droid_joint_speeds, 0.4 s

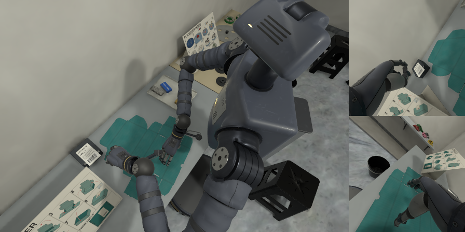R joints 43 25 -108 111 11 -45 40, 252 53 100, 0 1 -100, 30 95 1, 96, tips 15 -12 123, 21 106 124, 4 106 125, -13 107 122, -28 104 102. L joints 25 62 -53 131 13 -55 32, 466 210 281, 35 17 -92, -79 59 -19, 0, tips 33 -78 94, 29 -110 121, 6 -41 64, -10 -38 59, -22 -38 54. Torso joints 910. Base. Camera 219 408 1077, 7 -52 -85, -97 -23 6

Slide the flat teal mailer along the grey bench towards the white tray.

[-0.03, -0.01, 0.00, -0.14, -0.02, 0.12, -0.02, 0.00, 0.000, 0.000, 0.000, 0.000, 0.000, 0.000, 0.000, 0.000, 0.000, 0.000, 0.000, 0.000, 0.000, 0.000, 0.000, -0.07, -0.56, -0.14, -0.56, -0.37, 0.12, -0.06, 1.00, 0.000, 0.000, 0.000, 0.000, 0.000, 0.000, 0.000, 0.000, 0.000, 0.000, 0.000, 0.000, 0.000, 0.000, 0.000, 0.000, 0.000, 0.000, 0.000]
